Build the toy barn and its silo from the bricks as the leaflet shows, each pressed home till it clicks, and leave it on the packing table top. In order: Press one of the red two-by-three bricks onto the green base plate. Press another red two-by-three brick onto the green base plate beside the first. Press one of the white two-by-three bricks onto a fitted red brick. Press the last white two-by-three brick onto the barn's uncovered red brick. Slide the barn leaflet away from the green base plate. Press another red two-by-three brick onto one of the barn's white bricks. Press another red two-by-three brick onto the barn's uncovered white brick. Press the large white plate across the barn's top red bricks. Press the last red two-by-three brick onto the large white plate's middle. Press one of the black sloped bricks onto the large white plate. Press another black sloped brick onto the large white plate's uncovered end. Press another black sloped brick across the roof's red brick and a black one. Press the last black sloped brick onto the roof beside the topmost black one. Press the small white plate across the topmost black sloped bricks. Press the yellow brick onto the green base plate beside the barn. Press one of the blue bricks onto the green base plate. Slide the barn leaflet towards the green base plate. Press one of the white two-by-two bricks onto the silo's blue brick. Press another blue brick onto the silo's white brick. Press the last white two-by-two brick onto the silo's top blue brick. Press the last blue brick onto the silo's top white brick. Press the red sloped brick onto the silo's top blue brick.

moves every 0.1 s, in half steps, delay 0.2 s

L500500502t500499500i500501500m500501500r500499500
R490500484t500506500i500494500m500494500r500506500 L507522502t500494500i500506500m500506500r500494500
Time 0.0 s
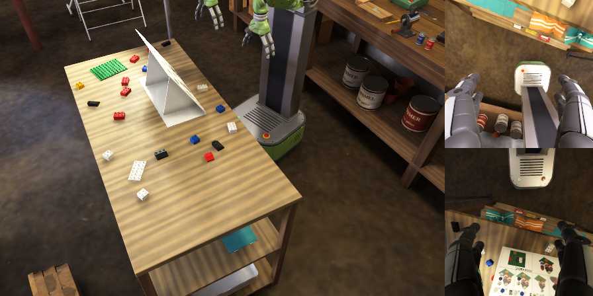C547 R476708662500600500570500428126t518426647i518574647m482574647r482426647e516673721 L534715609500600500431500572126t518574647i518426647m482426647r482574647e591674656

R473498457t500512500i500489500m500489500r500511500e490498484 L514556507t500488500i500512500m500512500r500488500e513544511
R457498434t500511500i500489500m500489500r500511500 L521586509t500489500i500512500m500512500r500488500e521560520
R450498422t500509499i500490499m500490499r500511499 L525606510t500491500i500511500m500511500r500489500
R447514435500508500500t500506500i500489500m500489500r500511500 L528616512t500494500i500511500m500511500r500489500
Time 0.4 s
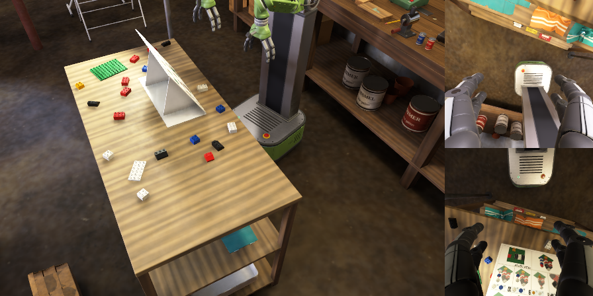C547 R471708653500600500570500428111t518437647i518564647m482564647r482436647e511671713 L537727610500600500430500572110t518563647i518437647m482437647r482563647e594682659

R449538459498520500500t500505500i500489500m500489500r500511500 L529618516t500495500i500511500m500511500r500489500
R459566502499532502500t500506500i500488500m500488500r500512500 L529618518t500495500i500511500m500511500r500489500
R474586544499544502500t500507500i500489500m500489500r500511500e512552532 L531618517t500493500i500511500m500511500r500489500e514514515
R484598568499550502500t500508500i500489500m500489500r500511500 L531618517t500492500i500511500m500511500r500489500
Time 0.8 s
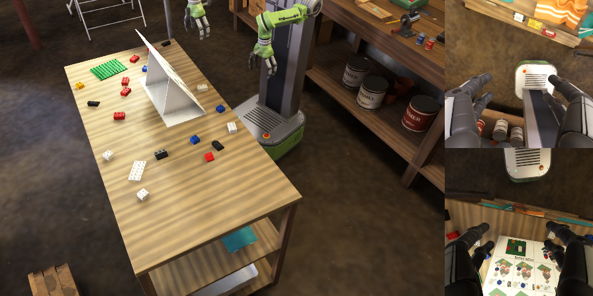C547 R460719646501600501555501417087t518445647i518549647m482549647r482451647e503677703 L544756613500600501430500572087t518555647i518451647m482451647r482549647e600691664

R485602574497550503500t500508500i500488500m500488500r500512500 L529618520t500491500i500512500m500512500r500488500
R487592565498544500500t500508500i500488500m500488500r500512500 L529620518t500491500i500511500m500511500r500489500
R488574552500536500500t500509500i500489500m500489500r500511500 L529620516t500491500i500505500m500505500r500495500
R492548533500524502500t500509500i500495500m500495500r500505500 L528620514t500492500i500504500m500504500r500496500
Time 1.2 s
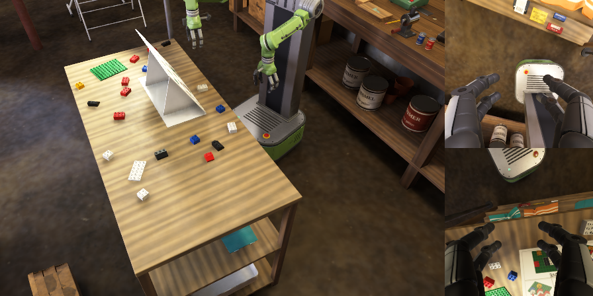C547 R457737659501600500527500404067t518454647i518537647m482537647r482463647e508689714 L549779616500600501430500572066t518545647i518463647m482463647r482537647e601694667

R499520513500510502500t500511500i500496500m500496500r500504500 L527618516t500491500
Rt500501499i500497499m500497499r500503499 L525606517t500493499i500514498m500514498r500486498
R502498500500500500500t500508498i500484496m500485496r500515496 L522586513t500498500i500501500m500501500r500499500
Rt500503500i500499500m500499500r500501500 L515554509t500495499i500505499m500505499r500495499
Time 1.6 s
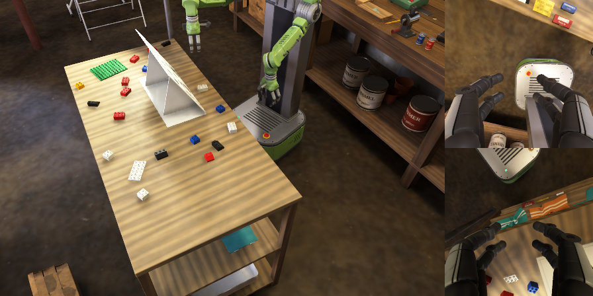C547 R456744663500600500516500401050t518464646i518530646m482530646r482471646e510692716 L555807620500600501430500572046t518534647i518472646m482472646r482528646e599700665

R500498502t500504501r500497501 L505522505t500499500i500494500m500494500r500506500
Rt500502501i500501501m500501501r500499501 Li500496500m500496500r500504500
Ri500504500m500503500r500496500
Rm500502500r500498500
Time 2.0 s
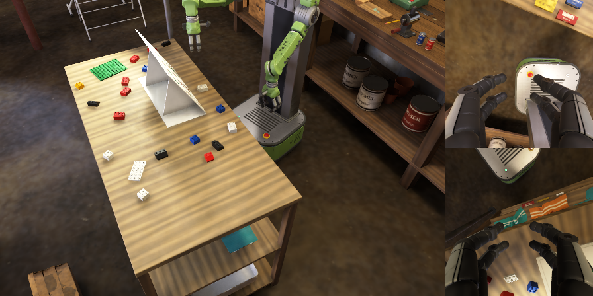C547 R456744663500600500516500401042t518469647i518527646m482527646r482473646e510692716 L556812620500600500430500572048t518532646i518468646m482468646r482532646e597701664

L502498500
Re500492500 L502496500
R502488500e500480500 L500488500e502490501
R500470500e500470500 L500472500e503478503
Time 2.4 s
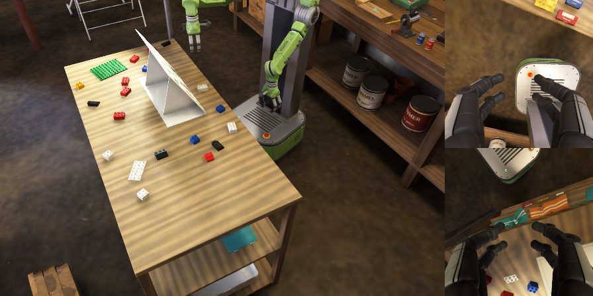C547 R456744663500600500516500401044t518470647i518530646m482529646r482471646e510691716 L556812620500600500430500572049t518533646i518467646m482467646r482533646e597701664

R500460502e500466500 L500460500e503466503
R500458502e500462500 L502458501e502462501
R502470501e500466500 L500468502e498466499
R502484501e500480502 Le497478497
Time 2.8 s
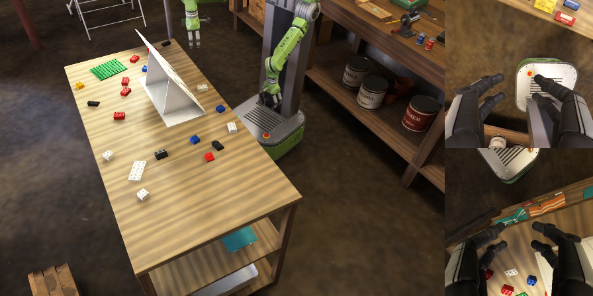C547 R455736663500600500516500401044t518470647i518530646m482529646r482471646e510684716 L556804620500600500430500572049t518533646i518467646m482467646r482533646e598694665

L500496500
hold
hold
hold
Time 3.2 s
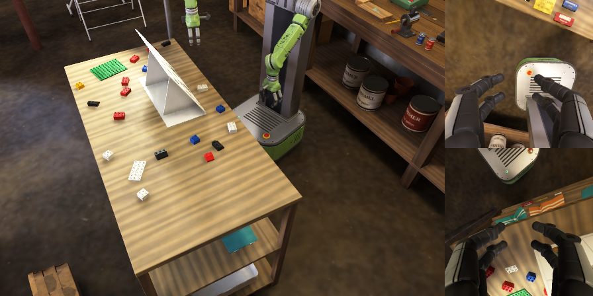C547 R456734663500600500516500401044t518470647i518530646m482529646r482471646e510681716 L556802620500600500430500572049t518533646i518467646m482467646r482533646e597692664

hold
B501499504
B503498511
L500500500 B505496520
B508494529
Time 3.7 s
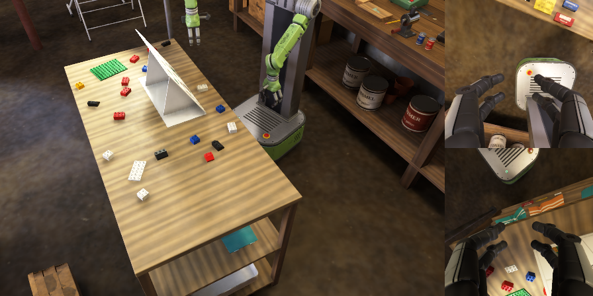C547 R456734661500600500517500401044t518470647i518530646m482529646r482471646e510682715 L557802620500600500429500571049t518533646i518467646m482467646r482533646e597692665

B510492537
B512490544
B514489551
B516488558
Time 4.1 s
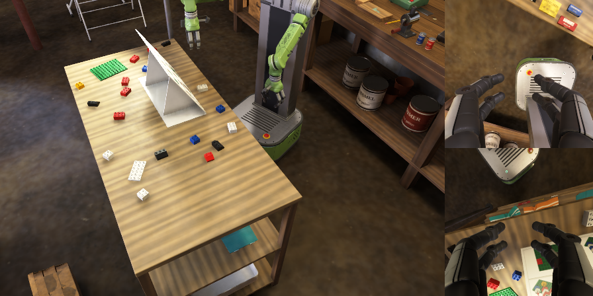C547 R455734647500600500530500404044t518470647i518530646m482529646r482471646e503682709 L561802619500600500421500561049t518533646i518467646m482467646r482533646e596692668

B518487564
B519486569
B520486573
B521485576
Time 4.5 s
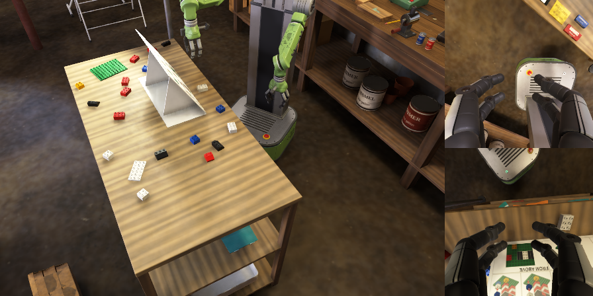C547 R458734628500600500546500411044t518470647i518530646m482529646r482471646e493681695 L567802618500600500411500547049t518533646i518467646m482467646r482533646e592692673

B522484579
B522484581
B523484581
B523484581
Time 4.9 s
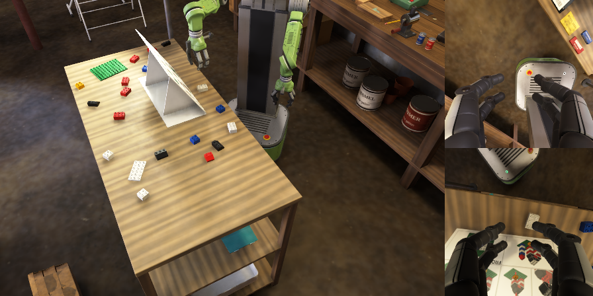C547 R468734598500600500568500427044t518470647i518530646m482529646r482471646e485681676 L576802619500600500402500521049t518533646i518467646m482467646r482533646e587692678

B522484580
B521484577
B520485574
B519486570
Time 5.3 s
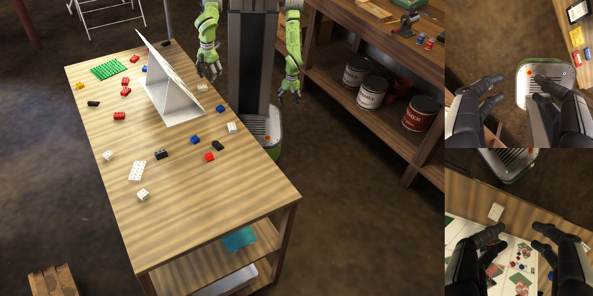C547 R482734578500600500582500443044t518470647i518530646m482529646r482471646e482681654 L583802621500600500400500500049t518533646i518467646m482467646r482533646e580692681

B518487566
B517487561
R500500502 B515489554
B513490547
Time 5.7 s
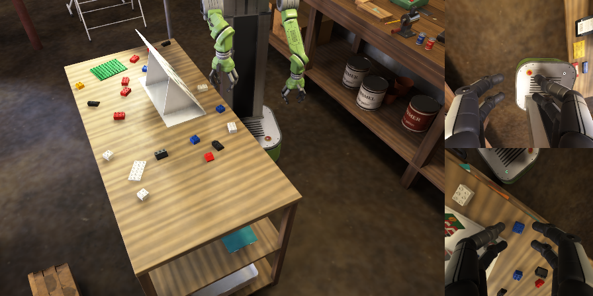C547 R499734562500600500592500461044t518470647i518530646m482529646r482471646e483681637 L589802624500600500402500479049t518533646i518467646m482467646r482533646e573692683

B511492539
B508493531
B506495523
B504497515
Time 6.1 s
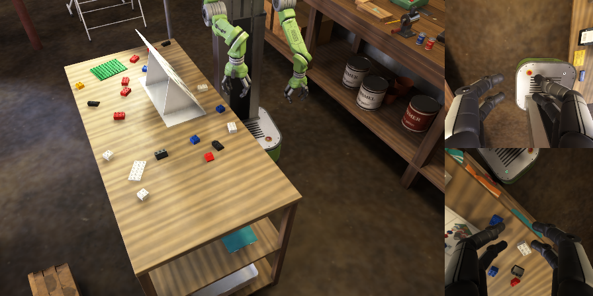C547 R510734554500600500596500472044t518470647i518530646m482529646r482471646e486682626 L592802627500600500405500467049t518533646i518467646m482467646r482533646e570692683

B502499507
hold
hold
hold
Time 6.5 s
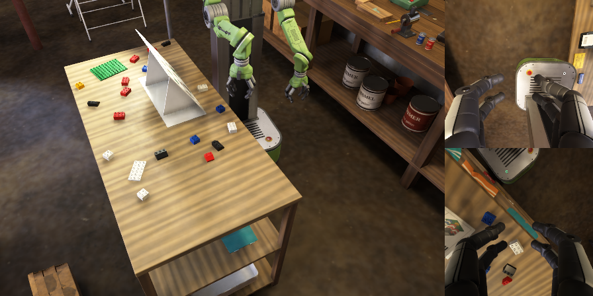C547 R513734552500600500597500475044t518470647i518530646m482529646r482471646e486682624 L593802628500600500406500465049t518533646i518467646m482467646r482533646e569692683

hold
R469496483500506500500
R435494462500512500500
R413492447500516500500
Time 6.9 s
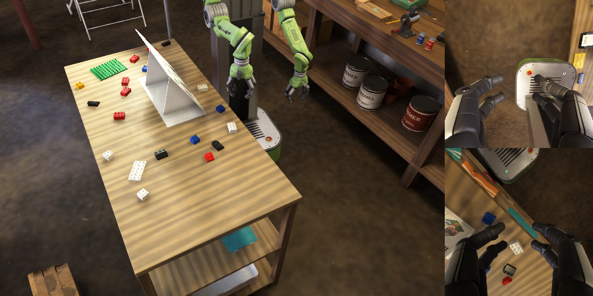C547 R509734550500600500596500472044t518470647i518530646m482529646r482471646e486681623 L593802628500600500406500465049t518533646i518467646m482467646r482533646e569692683

R400492438499518502500
R394490437499518502500
R392488438499520502500
R391488440499520502500
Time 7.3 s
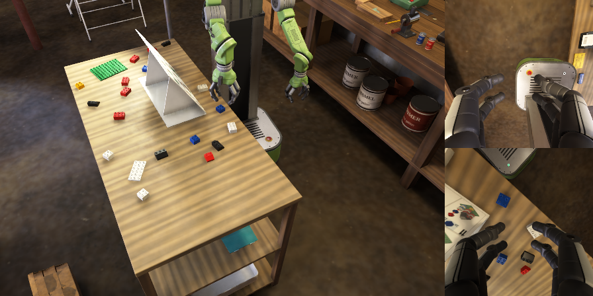C547 R490732538500600500592500461044t518470647i518530646m482529646r482471646e485680614 L593802628500600500406500465049t518533646i518467646m482467646r482533646e569692683

R391488442499520502500
R392488444499522502500
R388488447499522502500
R387486450497522503500
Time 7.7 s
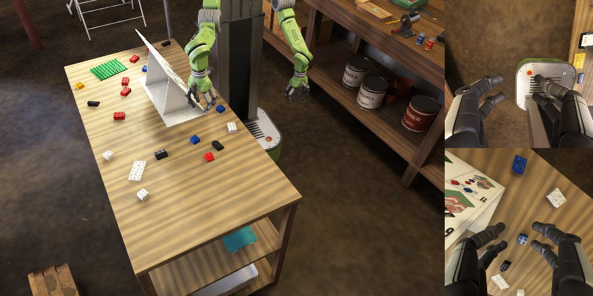C547 R466730525500600500585500447044t518470647i518530646m482529646r482471646e478677601 L593802628500600500406500465049t518533646i518467646m482467646r482533646e569692683

R386486454497524503500
R385486460497526503500
R383484467497526503500
R381484476499528502500e440458455
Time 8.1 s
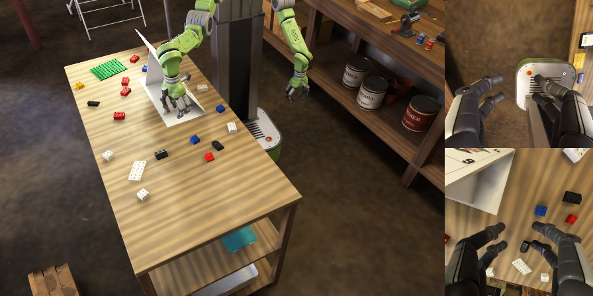C547 R441728515499600499574500433044t518470647i518530646m482529646r482471646e468671588 L593802628500600500406500465049t518533646i518467646m482467646r482533646e569692683

R379484484499530502500e437452462
R381482500497532503500
R383480520497532503500
R392480547497534503500
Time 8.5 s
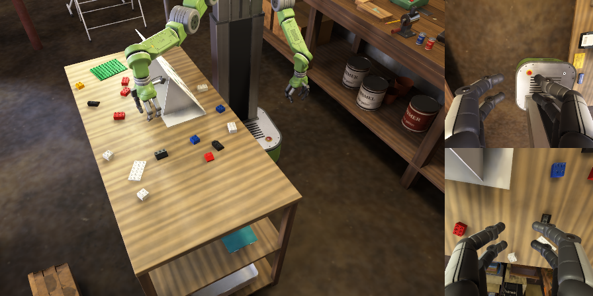C547 R414725511498600499557500418044t518470647i518530646m482529646r482471646e454662579 L593802627500600500406500465049t518533646i518467646m482467646r482533646e569692683

R404482569497534503500
R418486586497532503500
R426488592499530502500
R434500590498528500500
